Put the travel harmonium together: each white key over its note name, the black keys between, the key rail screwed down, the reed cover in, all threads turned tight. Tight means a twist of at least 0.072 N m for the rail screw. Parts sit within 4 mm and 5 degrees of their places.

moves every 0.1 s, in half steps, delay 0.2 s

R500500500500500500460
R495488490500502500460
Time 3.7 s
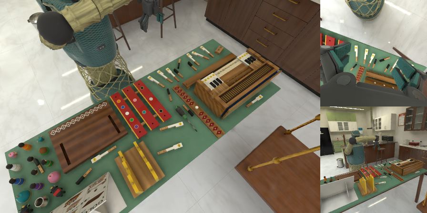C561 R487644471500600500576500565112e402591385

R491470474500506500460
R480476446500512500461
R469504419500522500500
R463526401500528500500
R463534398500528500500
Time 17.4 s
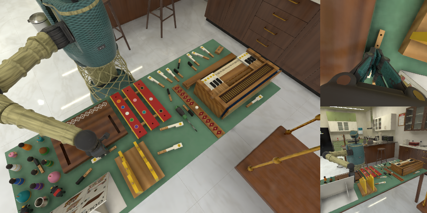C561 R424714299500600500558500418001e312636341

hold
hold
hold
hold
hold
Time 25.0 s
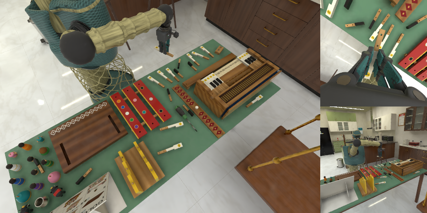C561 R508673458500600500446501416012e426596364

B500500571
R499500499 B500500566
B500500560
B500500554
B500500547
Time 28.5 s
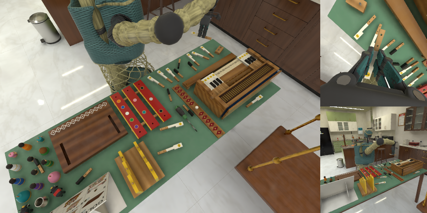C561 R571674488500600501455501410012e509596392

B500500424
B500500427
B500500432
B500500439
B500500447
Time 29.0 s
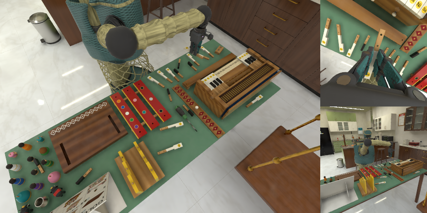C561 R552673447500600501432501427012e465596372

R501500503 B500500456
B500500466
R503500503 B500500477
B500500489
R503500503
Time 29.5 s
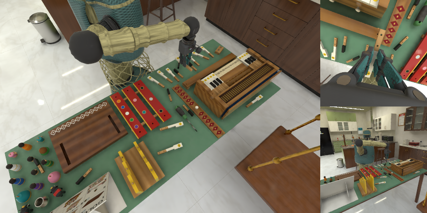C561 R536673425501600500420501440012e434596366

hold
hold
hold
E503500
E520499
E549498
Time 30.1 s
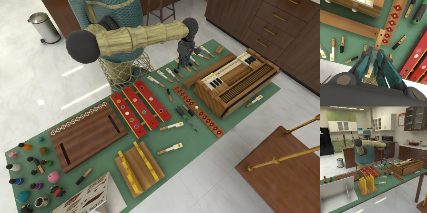C561 R535674425500600500420500440012e431596366

E582496
E611494
E629493
E633493
E622494
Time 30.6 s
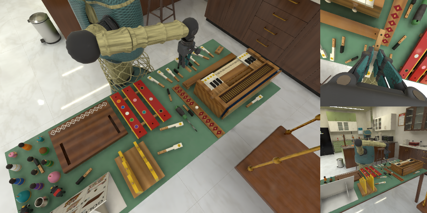C561 R535674425500600500420500440012e431596366

E597495
E562497
hold
hold
hold
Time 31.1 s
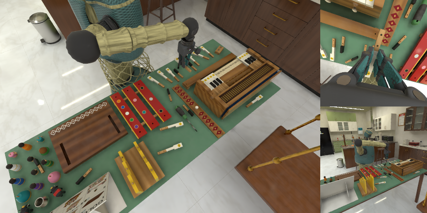C561 R535674425500600500420500440012e431596366

hold
hold
hold
R513478500
R530460500
R561470498
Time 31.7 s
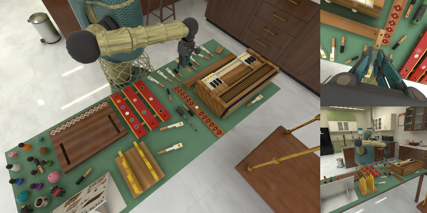C561 R535673425500600500420500440012e431596366

R590492496
R604510497
R604514497
R602514498e585516528
R604516497e584520530
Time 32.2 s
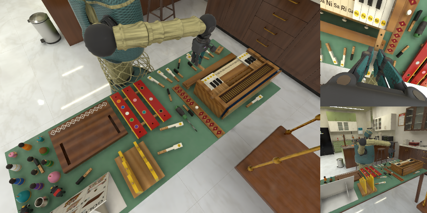C561 R556669424499600501420500440012e446594372

R603518495e584522535
R604516497e582524537
R604514497e583526539
R604516497
R603518495
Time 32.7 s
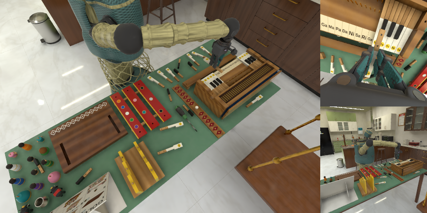C561 R585673423499600501420500440012e470599381

R601516496497502497500
R593516497
R580518498
R557522498
R532522499
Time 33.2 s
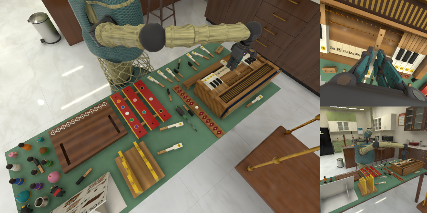C561 R612678422499600501419500441012e493608395

R513512500
hold
R500500500
hold
hold
hold
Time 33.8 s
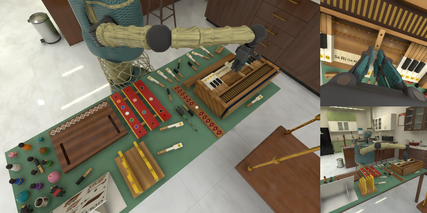C561 R618681422501600500419500441012e499613400

hold
R497500499
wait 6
R501502502
R500504506500498500500
R499506509501496502500
R499508509
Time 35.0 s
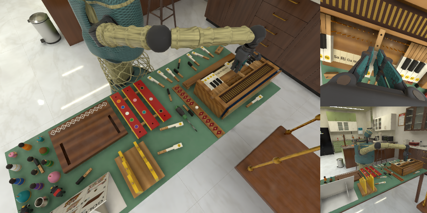C561 R618681422501600500419500441012e499613399

R500510504
R500510500
R500510500
R500510500
R500510500
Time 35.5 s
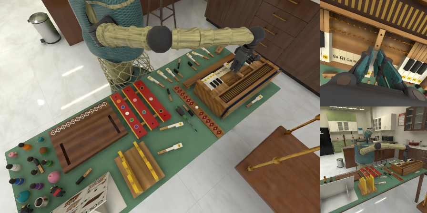C561 R618684423500600500420500440012e500614400

R500510500
R500510500
R501512502
R501512502
R500510500
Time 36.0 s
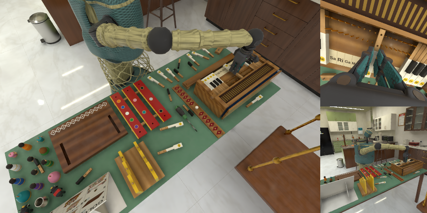C561 R618687423500600500420500440012e500616399

R500506500
R500504500
hold
hold
R500500500502500499510
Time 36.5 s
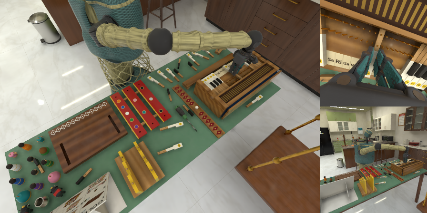C561 R618689423500600500420500440012e500617399

R500500500502500499507
hold
hold
hold
hold
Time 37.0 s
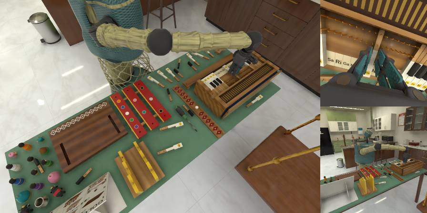C561 R618689423500600501420501440019e500617398

R498470501
R490440502500498500500
R460434502500496500500
R428448501500496500529
R406476499500496500500
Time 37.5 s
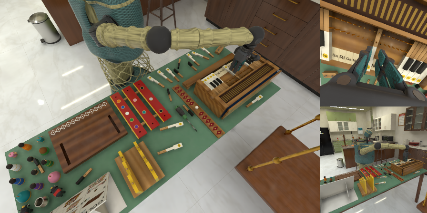C561 R616681423500600501421501439019e499614399

R396500503500494500500
R395514505501494502500
R394516502501494502500
R391516500501494502500
R391516500501496502500
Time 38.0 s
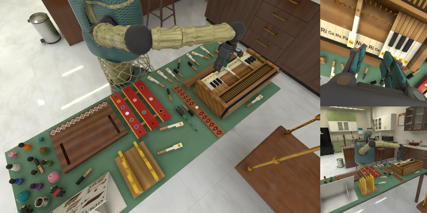C561 R590679424501600500424501435048e479603385

R392518502501496502500
R393516504501494502500
R393516504501494504500e421504459
R392516502501494504500e421510459
R394518501501494502500
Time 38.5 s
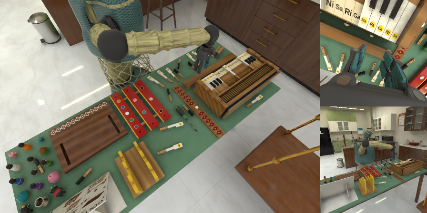C561 R560683424501600500427501431048e456600372

R392516502501496502500
R392516502501496502500
R393516504501494502500
R393518504501494502500
R394516501501494502500e414526475
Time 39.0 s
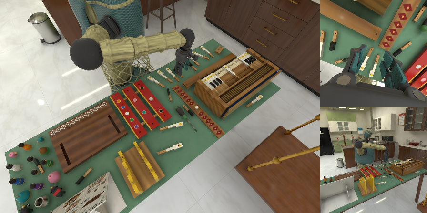C561 R531687424501600500431501428048e433602363

R392516502e410532476
R394520503501496502500e411534480
R405528504499494503500e423536482
R422536504499494503500
R454540502
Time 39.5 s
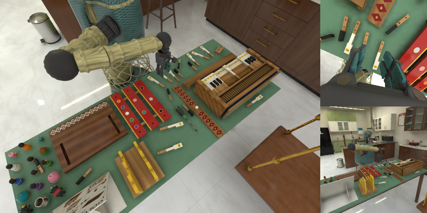C561 R502692424501600500434501425048e408609356

R481538501
R496522500
R500506500
hold
hold
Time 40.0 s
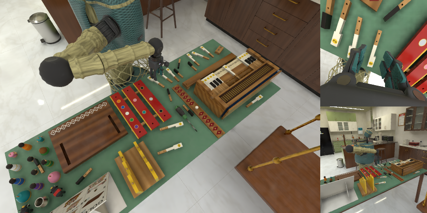C561 R493701424500600500436500424048e400615354

hold
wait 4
R500522500500500500484
R500546500
R500558500
R500554500
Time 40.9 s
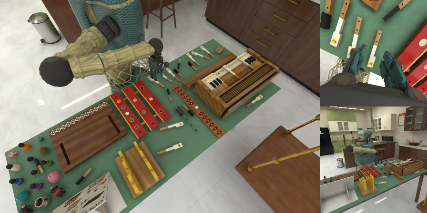C561 R493702424500600500436500424042e400615353

R498544501
R498530501
R499514503
R501504502
hold
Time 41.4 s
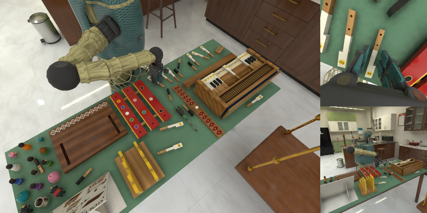C561 R493716424500600500436500424032e405620352

R500498500500500500474
hold
hold
hold
hold
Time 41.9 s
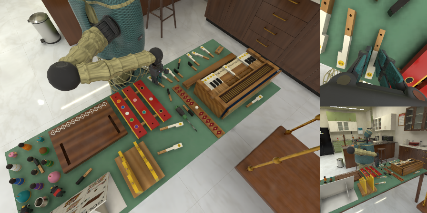C561 R493716424500600500436500424012e405620352

hold
R500470500e488496502
R503438501e479484506
R514416503500502500500e487468511
R529408504501504502500e504456516
R558422506501504502500e539450519
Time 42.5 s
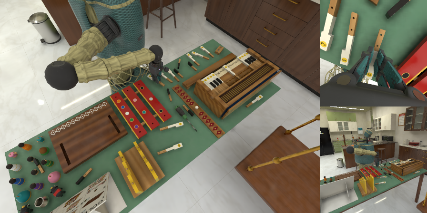C561 R493709424501600500435500424012e402618352

R583442510500504500500e573452524
R599464512500504500500e590458524
R605478512500504500500e597468525
R607484511500504500500e597474525
R607484511499504498500
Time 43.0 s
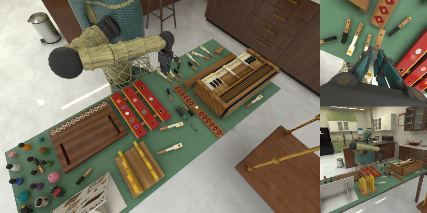C561 R511691426500600500433500426012e415606358

R607484513499504498500
R607484513499504498500
R607486513499504498500
R605486512501506497500
R607484511e579502534
